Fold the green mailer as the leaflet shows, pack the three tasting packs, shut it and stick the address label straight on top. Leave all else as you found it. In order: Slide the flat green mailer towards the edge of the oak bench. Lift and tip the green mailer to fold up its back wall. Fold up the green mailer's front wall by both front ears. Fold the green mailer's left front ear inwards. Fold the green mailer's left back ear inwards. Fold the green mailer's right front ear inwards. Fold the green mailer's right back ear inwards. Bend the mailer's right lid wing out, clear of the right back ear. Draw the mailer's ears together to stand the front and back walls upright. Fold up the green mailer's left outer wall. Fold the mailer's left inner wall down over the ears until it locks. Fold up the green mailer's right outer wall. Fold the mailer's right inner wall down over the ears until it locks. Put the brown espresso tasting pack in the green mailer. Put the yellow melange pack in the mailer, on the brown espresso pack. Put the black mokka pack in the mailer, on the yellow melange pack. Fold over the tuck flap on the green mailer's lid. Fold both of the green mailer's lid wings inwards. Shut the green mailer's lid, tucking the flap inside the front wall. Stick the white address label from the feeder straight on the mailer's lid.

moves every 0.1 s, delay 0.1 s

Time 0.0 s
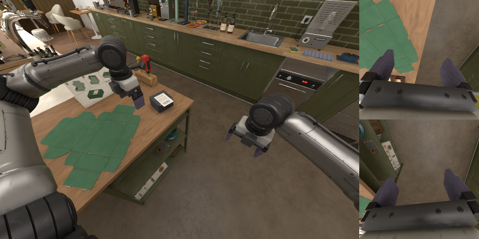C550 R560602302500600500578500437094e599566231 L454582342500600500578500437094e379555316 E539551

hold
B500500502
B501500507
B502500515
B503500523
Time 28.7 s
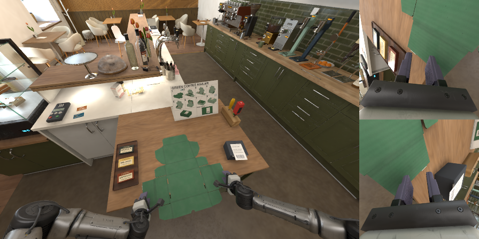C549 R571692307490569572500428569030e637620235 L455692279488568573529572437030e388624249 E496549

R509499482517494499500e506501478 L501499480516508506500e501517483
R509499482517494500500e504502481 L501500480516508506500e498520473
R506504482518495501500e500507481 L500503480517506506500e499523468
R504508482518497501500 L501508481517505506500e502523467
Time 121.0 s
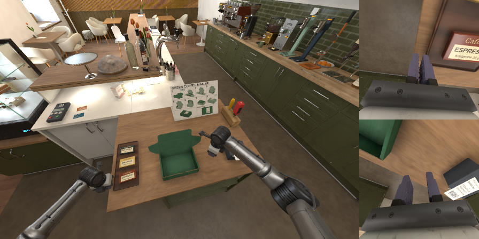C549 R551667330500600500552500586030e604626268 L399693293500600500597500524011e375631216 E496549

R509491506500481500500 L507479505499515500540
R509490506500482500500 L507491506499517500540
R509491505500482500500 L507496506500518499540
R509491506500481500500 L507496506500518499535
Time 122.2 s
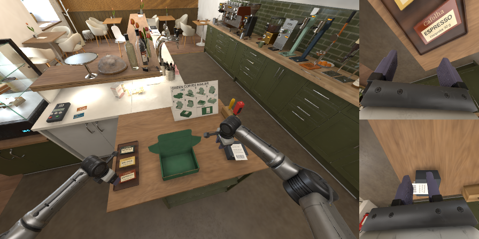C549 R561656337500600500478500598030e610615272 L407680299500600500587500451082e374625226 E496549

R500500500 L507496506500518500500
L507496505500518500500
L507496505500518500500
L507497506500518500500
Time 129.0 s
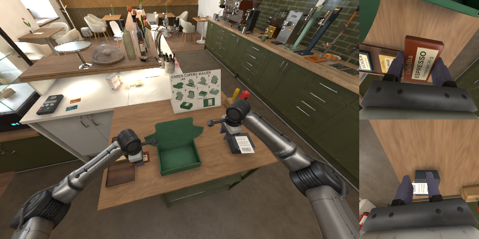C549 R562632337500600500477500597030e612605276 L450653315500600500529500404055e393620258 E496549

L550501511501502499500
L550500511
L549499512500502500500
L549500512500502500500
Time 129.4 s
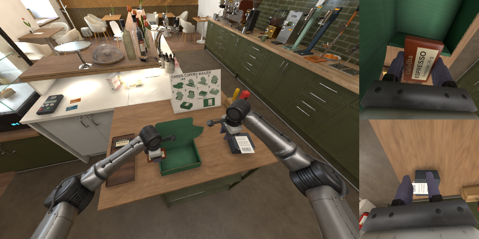C549 R562632337500600500477500597030e612605276 L474653320500600500526500403055e410620268 E496549

L547503511
L536518508500501500500
L523534505
L510545502501501500500
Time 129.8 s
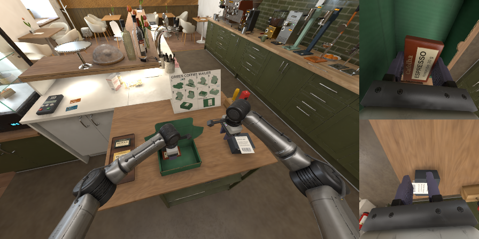C549 R562632337500600500477500597030e612605276 L491656324500600499524499403055e427620274 E496549

L503548500
L499537500
L499523500
L499512500
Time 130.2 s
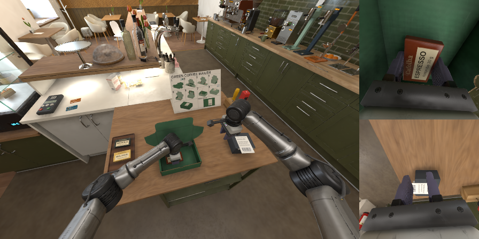C549 R562632337500600500477500597030e612605276 L494675325500600500523500403055e432626271 E496549

L499508500500500500523
hold
hold
hold
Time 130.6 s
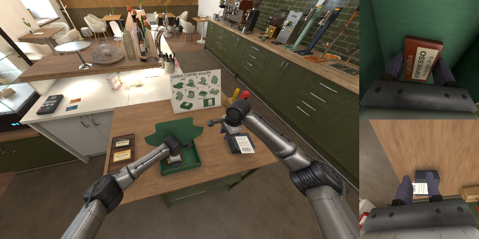C549 R562632337500600500477500597030e612605276 L494678325500600500523500403065e433628270 E496549

hold
hold
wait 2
L500491500
L500481500
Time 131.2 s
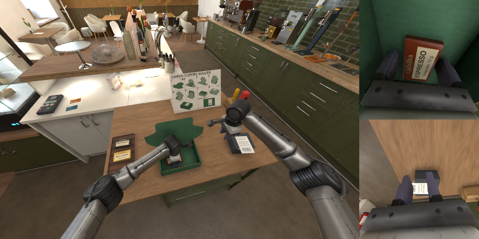C549 R562632337500600500477500597030e612605276 L494678325500600500523500403078e433628270 E496549

L500466501
L499455500500500500504
L493451498
L484456496
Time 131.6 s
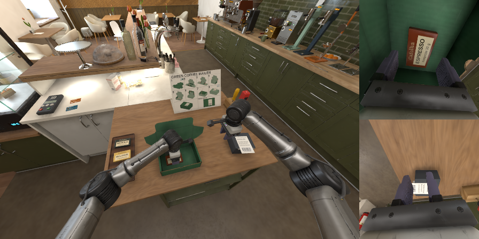C549 R562632337500600500477500597030e612605276 L494667325500600500523500403078e431623273 E496549

L469473492499500500500
L455489488e457495490
L449499487e448489487
L447500487e449489483
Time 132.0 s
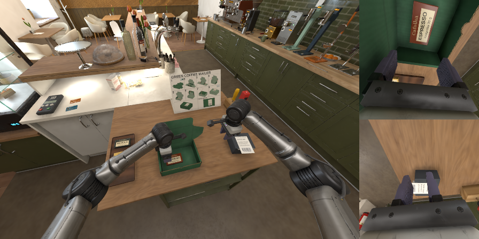C549 R562632337500600500477500597030e612605276 L484651322500600500523500403082e418620272 E496549

L448500487e454494478
L449501487e458496476
L449501490e460494475
L447500494
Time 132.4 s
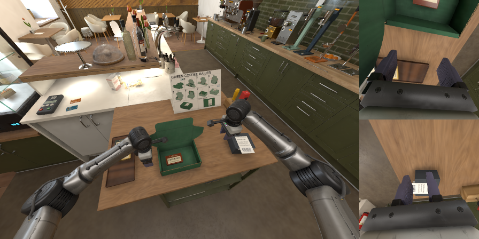C549 R562632337500600500477500597030e612605276 L461651317500600500523500403082e397616263 E496549

L448500502500499500500
L449500510
L451500518500499500500
L453500523
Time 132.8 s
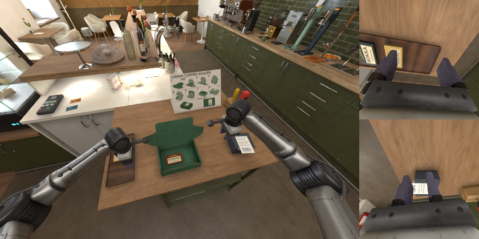C549 R562632337500600500477500597030e612605276 L436651317500600500524500403082e383612254 E496549

L455500523500499500500
L459499521
L469499516500499501500
L481500511
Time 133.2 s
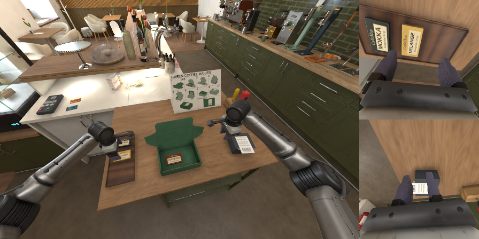C549 R562632337500600500477500597030e612605276 L416651326501600500525500403082e380608253 E496549

L492500505
hold
hold
hold
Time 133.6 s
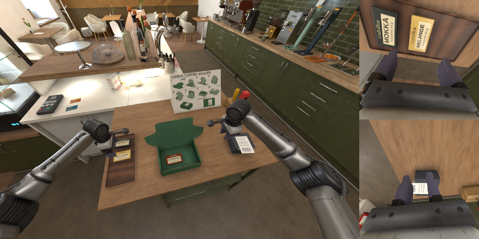C549 R562632337500600500477500597030e612605276 L411651329500600500525500403082e380607253 E496549

L502507501
L504517502
L506530503
L506538503
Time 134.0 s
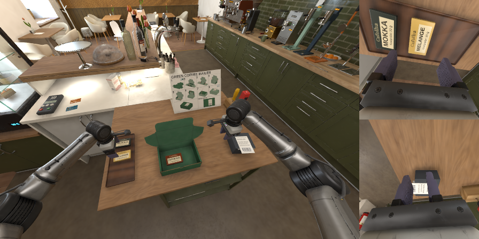C549 R562632337500600500477500597030e612605276 L412656330500600500525500403082e381608254 E496549

L506538502
L503532501
L501526500
L500522500500499500460
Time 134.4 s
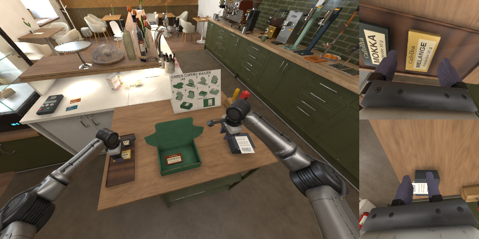C549 R562632337500600500477500597030e612605276 L414671331500600500525500403082e386615254 E496549

L500516500500499500460
L500510500501500500460
hold
L500501500
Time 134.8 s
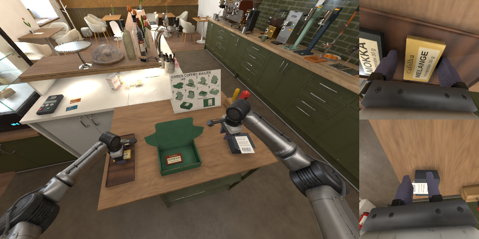C549 R562632337500600500477500597030e612605276 L414678330500600500526500403079e388618254 E496549

L500500500500500500460
L500500500500500500460
L500500500500500500460
L500500500500500500490
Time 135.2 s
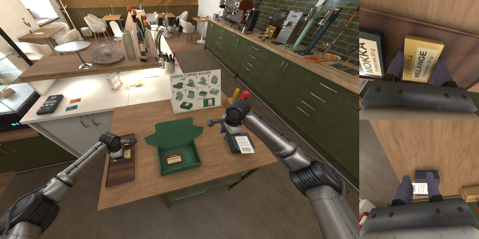C549 R562632337500600500477500597030e612605276 L414678330500600500526500403056e388618254 E496549

L500500500500500500490
L500500500500500500490
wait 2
L500491500
L500480500
L500465501
L502454500e489480503
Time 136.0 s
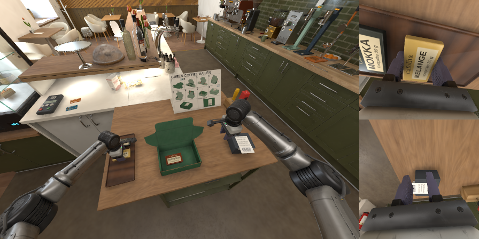C549 R562632337500600500477500597030e612605276 L414674330500600500526500403055e386616254 E496549

L509453495
L518459488499501500500
L531475480
L541490475
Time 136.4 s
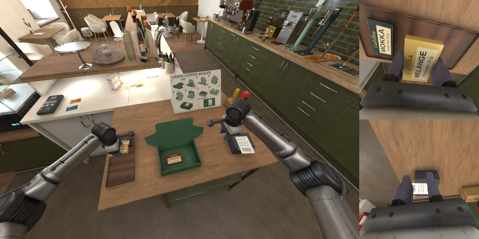C549 R562632337500600500477500597030e612605276 L418655328500600501525501403055e382609254 E496549

L547498473499501499500
L548499475500502499500
L550500482
L553501491
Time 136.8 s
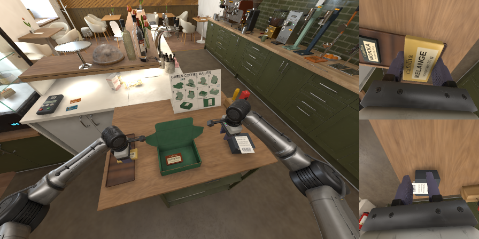C549 R562632337500600500477500597030e612605276 L437651317500600501524500403055e384613255 E496549

L553501501
L553501509
L552501512
L551501513500501500500
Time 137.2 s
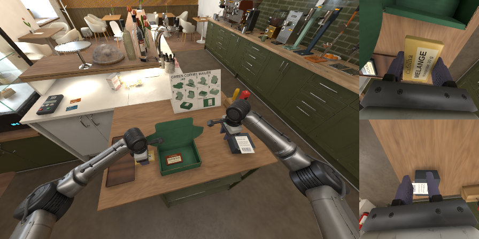C549 R562632337500600500477500597030e612605276 L460652316500600500524500403055e398617264 E496549

L552501513
L551502513
L548509512
L542518510
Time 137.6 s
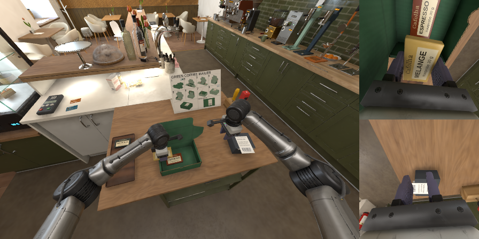C549 R562632337500600500477500597030e612605276 L479652321500600500523500403055e418618273 E496549

L525534506
L508545502
L499540499e503512493
L498527499
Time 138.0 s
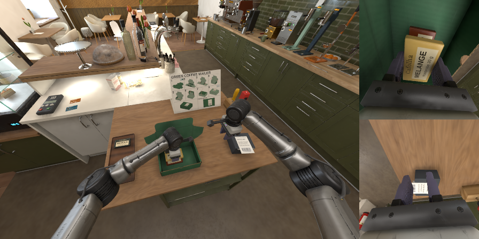C549 R562632337500600500477500597030e612605276 L494663325500600500523500403055e430622274 E496549

L498515501
L500509501500500500523
hold
hold
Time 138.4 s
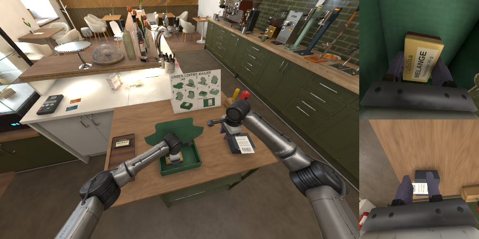C549 R562632337500600500477500597030e612605276 L494674325500600500523500403055e431624273 E496549

L499500500
hold
hold
hold
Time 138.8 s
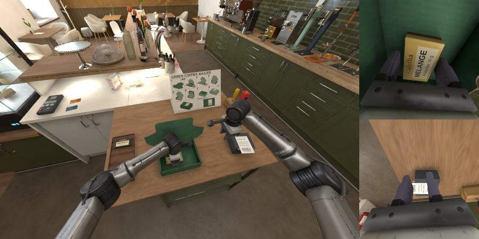C549 R562632337500600500477500597030e612605276 L494675325500600500523500403076e431624273 E496549

hold
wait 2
L500491500
L500479500
L500465500
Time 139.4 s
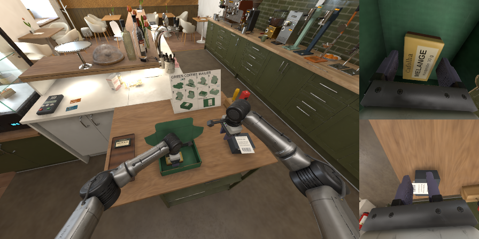C549 R562632337500600500477500597030e612605276 L494674325500600500523500403078e431624273 E496549

L497455499500500500504
L485457497
L471466493
L458482489
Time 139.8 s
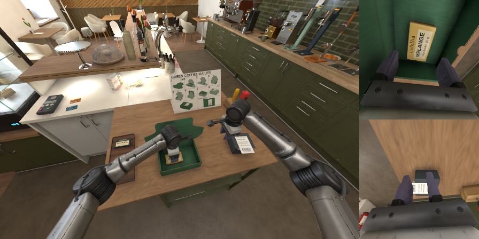C549 R562632337500600500477500597030e612605276 L491656324500600501523500403078e426618275 E496549

L450494487
L447501487
L447501487
L448500487
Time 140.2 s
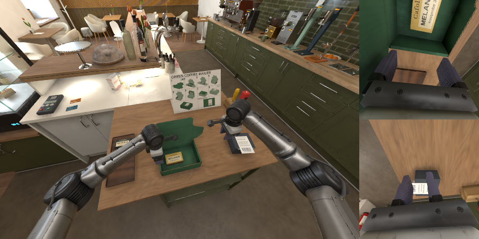C549 R562632337500600500477500597030e612605276 L471651319500600500523500403082e408617269 E496549

L448500489
L448501497
L448500507
L452500520
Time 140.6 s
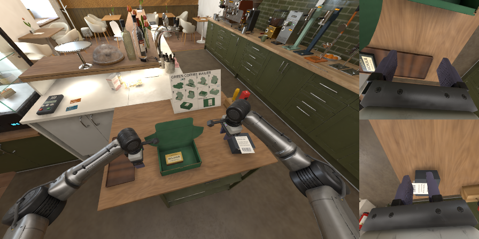C549 R562632337500600500477500597030e612605276 L451651315500600500523500403082e390615258 E496549

L457500530500501500500
L461500536
L463499539500501500500
L463500539
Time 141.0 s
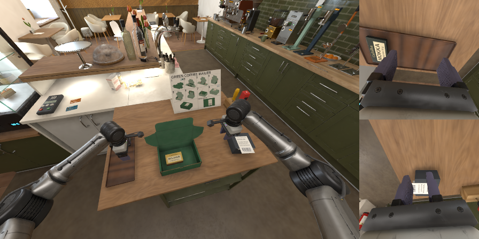C549 R562632337500600500477500597030e612605276 L428651327501600500522500402082e386611257 E496549

L464500539501501501500
L465499538501501501500
L468499535
L476500526500501501500
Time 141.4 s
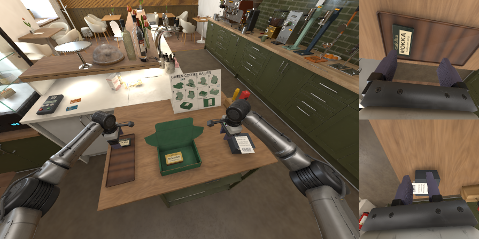C549 R562632337500600500477500597030e612605276 L412651344501600500520500402082e391605265 E496549

L485500517
L493500508
hold
hold
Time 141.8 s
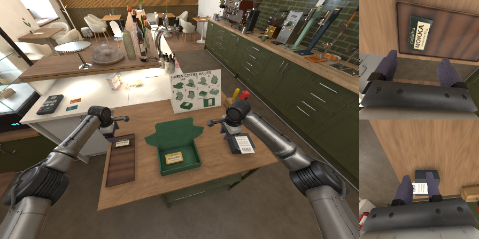C549 R562632337500600500477500597030e612605276 L404651352500600499519499402082e397602271 E496549

hold
L502508501
L503517502
L506529503
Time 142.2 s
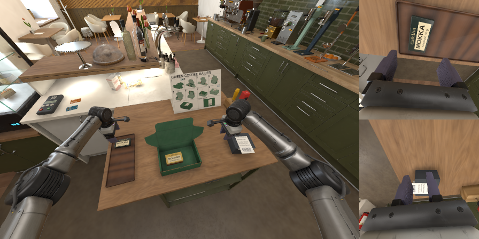C549 R562632337500600500477500597030e612605276 L405652352500600500519500402082e397602271 E496549

L507538503
L506538502
L503532501
L501526501
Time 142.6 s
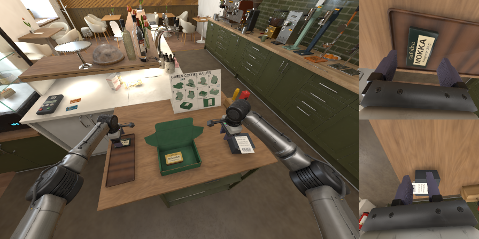C549 R562632337500600500477500597030e612605276 L407668353500600499519499402082e404607273 E496549

L500522501501500500460
L500516500501500500460
L500510500500500500460
hold
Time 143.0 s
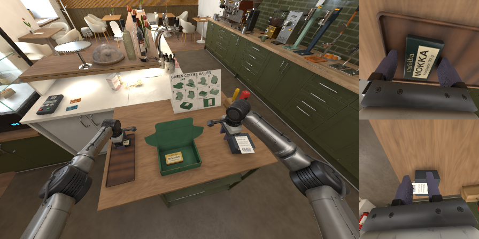C549 R562632337500600500477500597030e612605276 L407677353500600500519500402082e410610274 E496549

L500500501500500500460
L500500500500500500460
L500500500500500500490
L500500500500500500490
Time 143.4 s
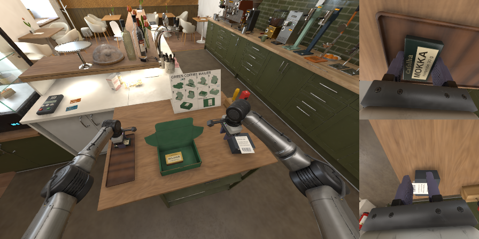C549 R562632337500600500477500597030e612605276 L407678353500600500519500402055e411610275 E496549

L500500500500500500490
L500500500500500500490
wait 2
L500491500
L500480500
L499464500e477487495
L501453499
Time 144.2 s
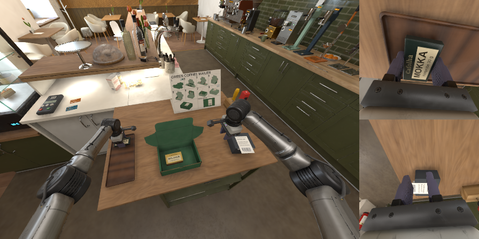C549 R562632337500600500477500597030e612605276 L407674353500600500519500402055e408610274 E496549

L508452491
L517460481
L526477469
L532491462499499499500
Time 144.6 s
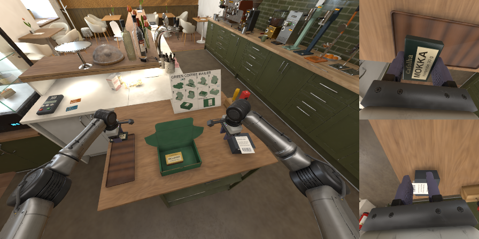C549 R562631337500600500477500597030e612605276 L411654349500600501519501402055e396604269 E496549

L536498458499498499500
L537499458
L537500458
L537500459499499500500e493508488
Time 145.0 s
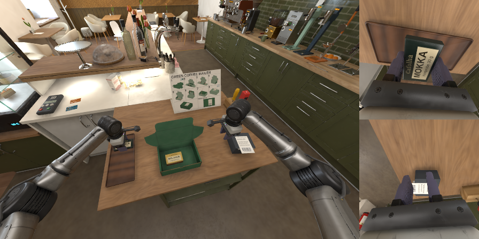C549 R562632337500600500477500597030e612605276 L426651332500600501521501402055e387609260 E496549

L540500464499498500500
L545500471
L550501484
L553502497
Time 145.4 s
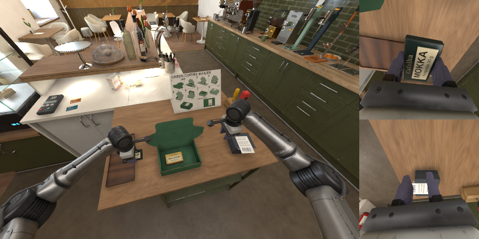C549 R562632337500600500477500597030e612605276 L440651318499600500523500403055e388614257 E496549

L555501507
L554501512
L553501514
L552502514
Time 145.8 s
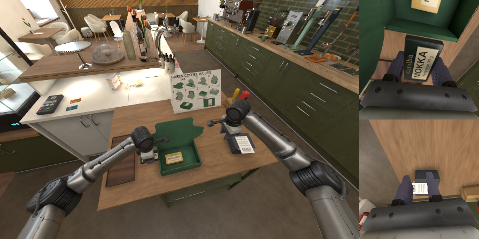C549 R562632337500600500477500597030e612605276 L466652318500600499523500403055e404617267 E496549

L552503513
L550507512
L535524509
L518539505
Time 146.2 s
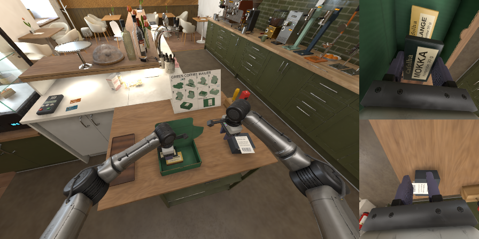C549 R562632337500600500477500597030e612605276 L489654324500600499523499403055e424618275 E496549

L506539501
L501528499
L499517500
L499510500500500500523
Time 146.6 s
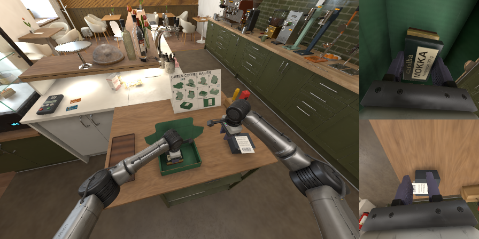C549 R562632337500600500477500597030e612605276 L494668325500600500523500403055e431623274 E496549

hold
hold
hold
hold
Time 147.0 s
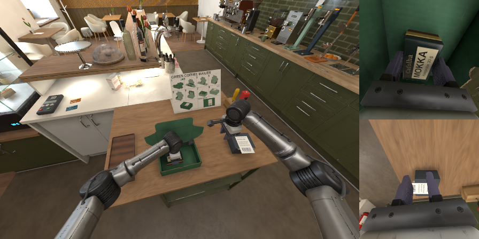C549 R562632337500600500477500597030e612605276 L494671325500600500523500403065e431624273 E496549

hold
hold
hold
L500491500
L500480500
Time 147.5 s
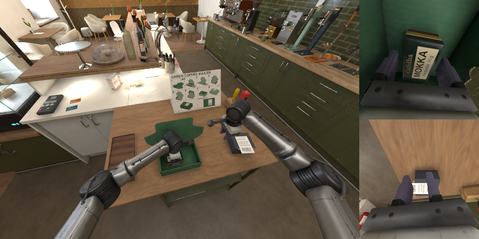C549 R562632337500600500477500597030e612605276 L494671325500600500523500403078e431624273 E496549

L498466501
L494457499500500500461e488482508
L481460494
R499499500 L466469489
